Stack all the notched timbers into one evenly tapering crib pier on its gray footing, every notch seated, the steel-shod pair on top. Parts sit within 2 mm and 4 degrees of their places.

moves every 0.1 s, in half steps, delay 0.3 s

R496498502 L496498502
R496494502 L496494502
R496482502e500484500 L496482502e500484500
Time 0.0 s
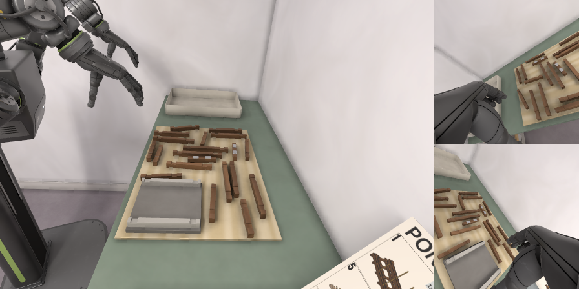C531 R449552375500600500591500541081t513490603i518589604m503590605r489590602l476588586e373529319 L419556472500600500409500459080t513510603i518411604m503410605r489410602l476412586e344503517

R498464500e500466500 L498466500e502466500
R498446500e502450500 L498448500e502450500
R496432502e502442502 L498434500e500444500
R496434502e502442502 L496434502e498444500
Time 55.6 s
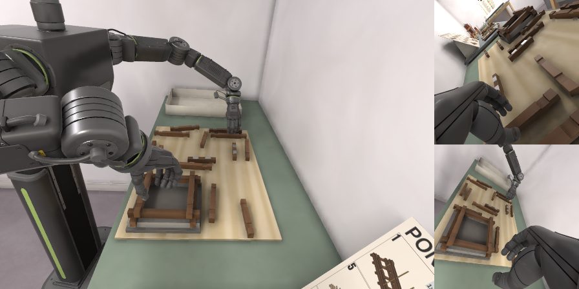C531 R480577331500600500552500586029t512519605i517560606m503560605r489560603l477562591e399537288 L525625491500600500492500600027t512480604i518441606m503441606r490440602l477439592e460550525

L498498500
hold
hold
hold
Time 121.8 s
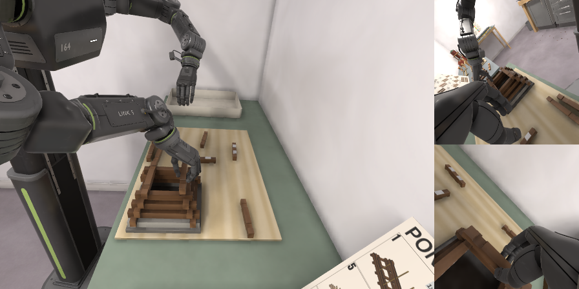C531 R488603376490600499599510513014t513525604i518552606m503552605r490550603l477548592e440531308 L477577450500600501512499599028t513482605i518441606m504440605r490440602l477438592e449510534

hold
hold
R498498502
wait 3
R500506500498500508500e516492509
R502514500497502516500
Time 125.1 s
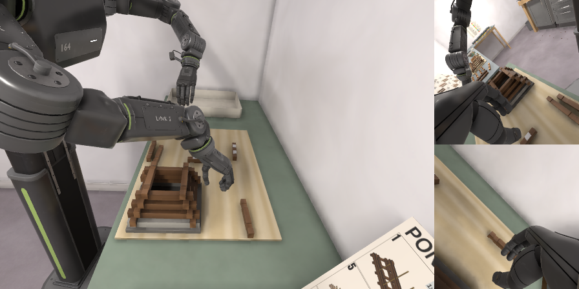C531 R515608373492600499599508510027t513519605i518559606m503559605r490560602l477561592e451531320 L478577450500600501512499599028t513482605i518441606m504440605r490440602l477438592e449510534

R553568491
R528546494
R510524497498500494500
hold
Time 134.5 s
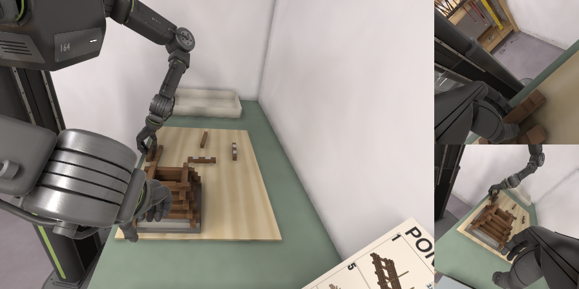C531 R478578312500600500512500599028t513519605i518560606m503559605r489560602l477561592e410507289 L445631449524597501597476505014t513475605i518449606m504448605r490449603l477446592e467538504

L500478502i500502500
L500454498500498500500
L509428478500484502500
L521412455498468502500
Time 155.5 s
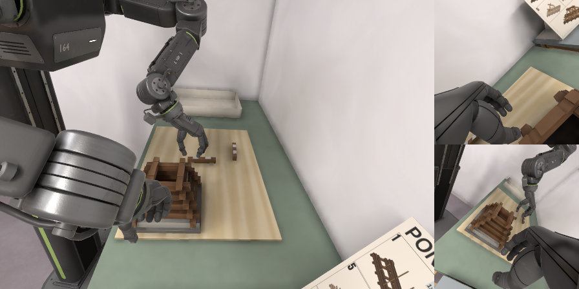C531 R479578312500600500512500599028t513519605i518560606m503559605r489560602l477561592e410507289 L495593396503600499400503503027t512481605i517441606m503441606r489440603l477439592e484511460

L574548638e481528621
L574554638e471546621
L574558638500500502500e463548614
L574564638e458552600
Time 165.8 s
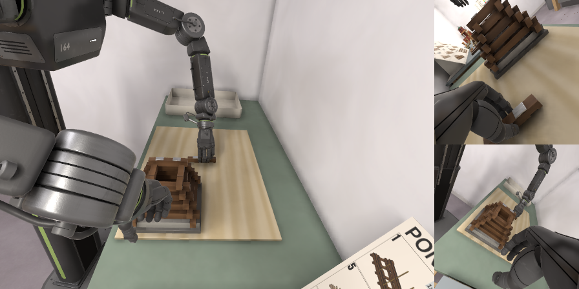C531 R478578312500600500512500599028t513519605i518560606m503559605r489560602l477561592e410507289 L497631438500600500492500600013t512475605i518450606m503449606r489450602l477454592e477524495

L476394431
L469396408500504502500
L464400394500504502500
L460406386500504502500
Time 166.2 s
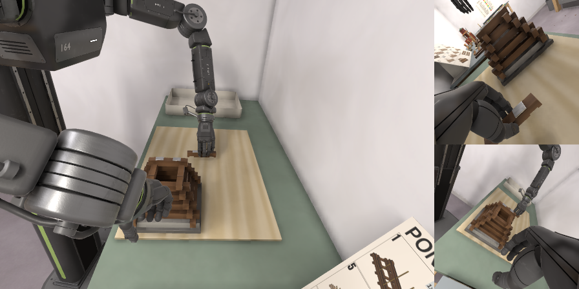C531 R478578312500600500512500599028t513519605i518560606m503559605r489560602l477561592e410507289 L496619434500600500492500600013t513475605i518450606m503449606r489450603l477454592e480512495

L459412381500504500500
L457418377500506500500
L457424373
L455430371500506500500t499494499i499504499r500502499
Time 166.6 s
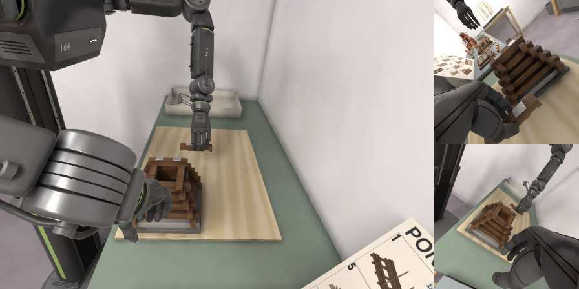C531 R479578312500600500512500599028t513519605i518560606m503559605r489560602l477561592e410507289 L491603417500600500494500600013t513475605i518450606m503449606r489450603l477454592e484499483

L454438365498506500500
L454452365498506500500
L455478369
L459506383498504500500e476518388
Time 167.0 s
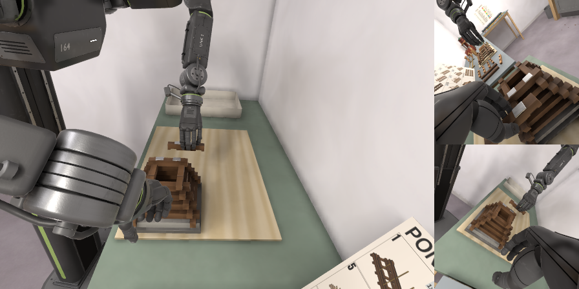C531 R478578312500600500512500599028t513519605i518560606m503559605r489560602l477561592e410507289 L484591396500600501497499600013t512475605i518449606m503449606r489450603l477454592e484489464

L467532414e486546423
L479546447e496562458
L489540477e501552480
Le502530496
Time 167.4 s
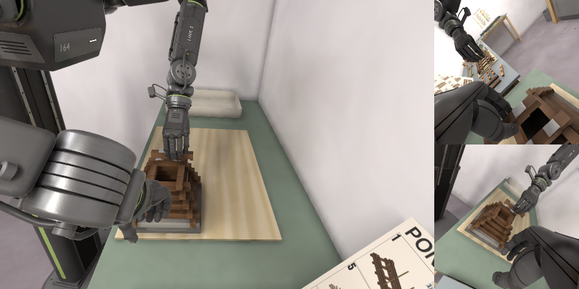C531 R478578312500600500512500599028t513519605i518560606m503559605r489560602l477561592e410507289 L478588374500600501500499600013t512475605i517449606m503449606r489450602l477454592e480489446

hold
hold
hold
hold
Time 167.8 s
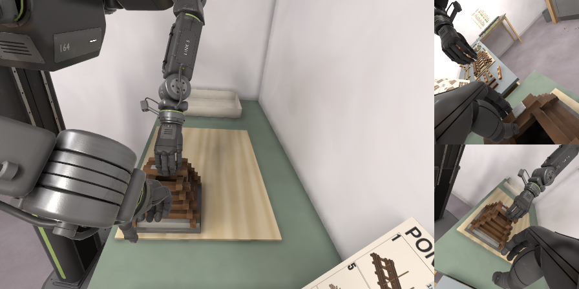C531 R479578312500600500512500599028t513519605i518560606m503559605r489560602l477561592e410507289 L476594370500600500500500600013t512475605i517449606m503449606r489450602l477454592e480495444

L498506502502498500500e500506500
L498512504
L498518504
L498520504
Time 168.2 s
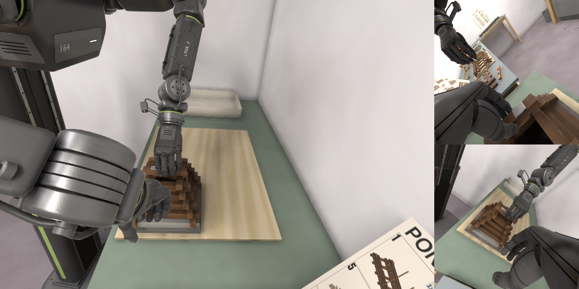C531 R478578312500600500512500599028t513519605i518560606m503559605r489560602l477561592e410507289 L476594369500600500500500600013t512475605i517449606m503449606r489450602l477454592e481496444

L498518504500498500500
L496516504e502522502
Le502516504
hold
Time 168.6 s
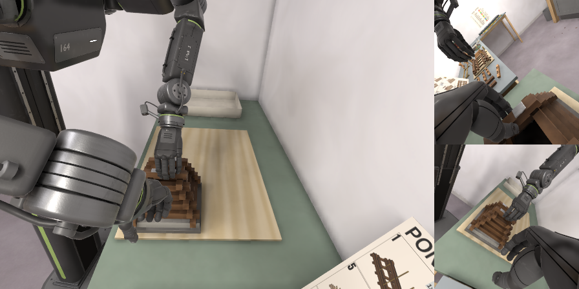C531 R479578312500600500512500599028t513519605i518560606m503559605r489560602l477561592e410507289 L476597370500600501499499600013t512475605i517449606m503449606r489450602l477454592e481500444

hold
hold
hold
Lt500496499i500503500r500501500
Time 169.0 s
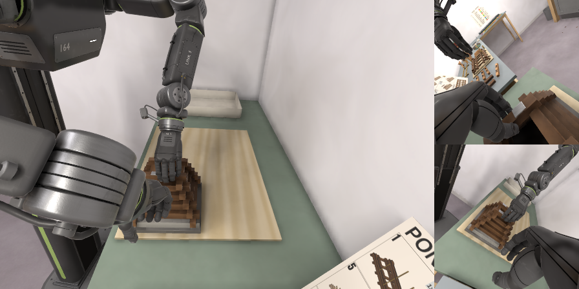C531 R478578312500600500512500599028t513519605i518560606m503559605r489560602l477561592e410507289 L476598370500600501499499600013t512475605i517449606m503449606r489450602l477454592e481502445

Lt500499500i500501500r500501500
Lt500501500i500499500m500499500r500499500l500499500e500504500
Lt500501500m500498500l500498500
Lt500502500i500498500m500497500r500498500e502508504
Lt500503500i500497500m500497500r500497500l500497500
L498496504t500505500i500494500m500495500r500493500l500494500e502506504
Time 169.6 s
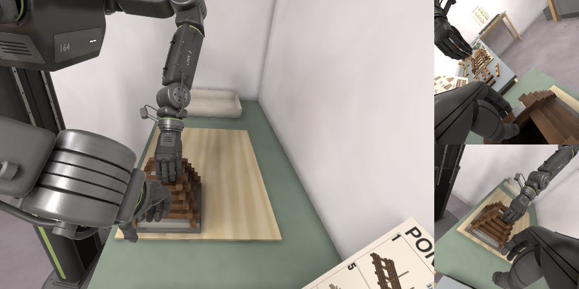C531 R478578312500600500512500599028t513519605i518560606m503559605r489560602l477561592e410507289 L476598370500600501499499600015t512476605i517448606m503448606r489449602l477454592e481502446

L498490506t500505499i500493499m500494500r500491500l499488500e503504510
L498468506l500492500e503488518
L497442512t501498500i500500499m500501500r500499500l500494500e507472526
L498422544500502500500t501503500i500496500m500497500r500497500l500493500e514464569
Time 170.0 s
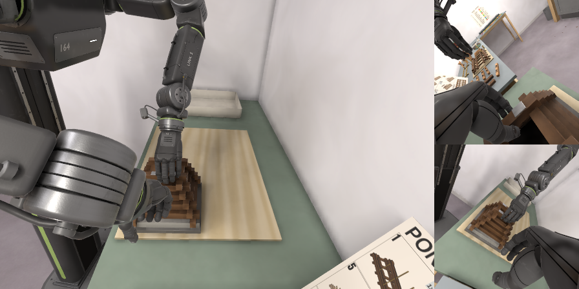C531 R478578312500600500512500599028t513519605i518560606m503559605r489560602l477561592e410507289 L476598370500600501499499600025t512480605i517443606m503443606r489443603l477447592e482503447

L497416582500504500500t500508500i500491500m500491500r500491500l500488500e517474617
Re506496500 L499422622500506500500t500514500i500485501m500485500r500485500l500484499e514474649
L500436646500508500500t500517500i500483500m500483500r500483499l500484497e501460656
L499448660500508500500t500518500i500483500m500482500r500483499l500485495e486444647
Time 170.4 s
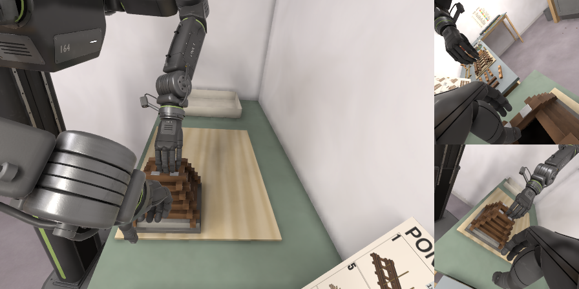C531 R479578312500600500512500599028t513519605i518560606m503559605r489560602l477561592e409507289 L476587375500600501499499600033t513483605i517438605m503438606r489437603l477436592e484499458

L499460664500508500500t500517498i500487499m500483499r500484500l500487494e471452653
L497466664500508500500i500491499e454480668
L497472664500508502500i500495499r500494500e433518687
L496478668502508502500i500497499e413532685
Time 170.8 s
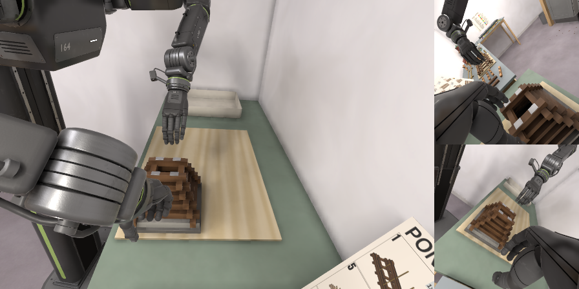C531 R479578312500600500512500599028t513519605i518560606m503559605r489560602l477561592e410507289 L477578399501600500503500600076t512505605i518416606m503416606r489416602l477416588e483493484

L496484670500508502500t500501500e394540672
L497494666502508502500e383540654
L497504654500508502500
L497518624
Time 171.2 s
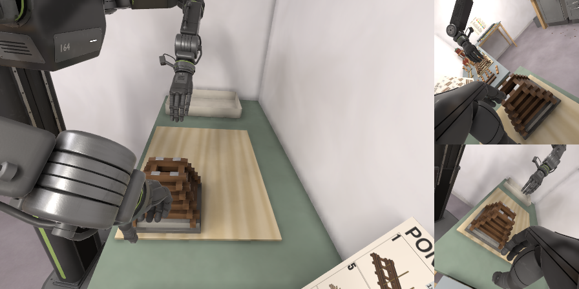C531 R478578312500600500512500599028t513519605i518560606m503559605r489560602l477561592e410507289 L477574426501600500507500600080t512510603i518413605m503411605r489410602l477412585e470496514

L497528592502506500500
L499526556
L498516528502502500500
hold
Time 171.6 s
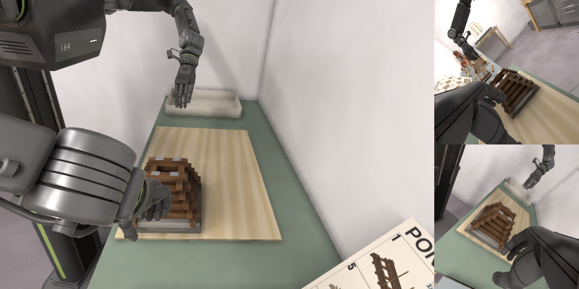C531 R478578313500600500512500599028t513519605i518560606m503559605r489560602l477561592e410507289 L477576447500600499511501599080t512510603i517413605m503411605r489410602l477412585e453502531

hold
hold
hold
hold
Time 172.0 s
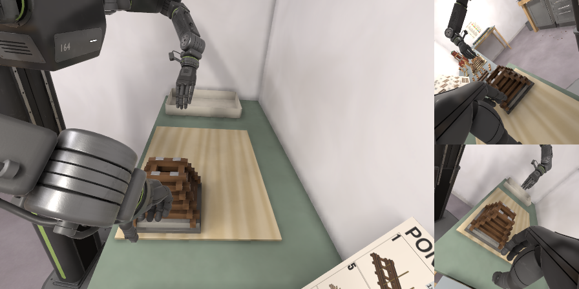C531 R479578312500600500512500599028t513519605i518560606m503559605r489560602l477561592e410507289 L477578450500600500512500599080t512510603i517413605m503411605r489410602l477412585e451503533

hold
hold
hold
hold
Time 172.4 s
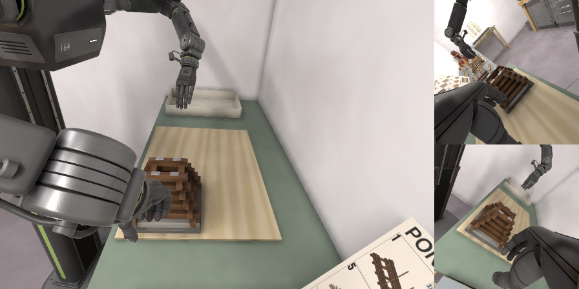C531 R478578312500600500512500599028t513519605i518560606m503559605r489560602l477561592e410507289 L477578450500600500512500599080t512510603i517413605m503411605r489410602l477412585e451503533

hold
hold
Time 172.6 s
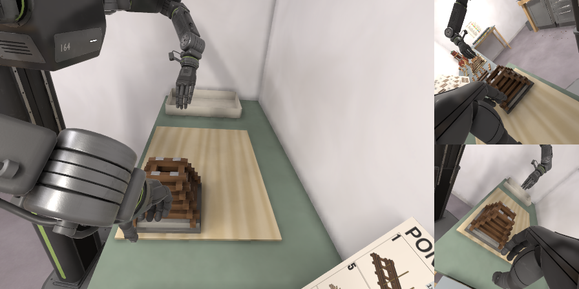C531 R479578312500600500512500599028t513519605i518560606m503559605r489560602l477561592e410507289 L477578450500600500512500599080t512510603i517413605m503411605r489410602l477412585e451503533

hold
hold
hold
hold
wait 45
done
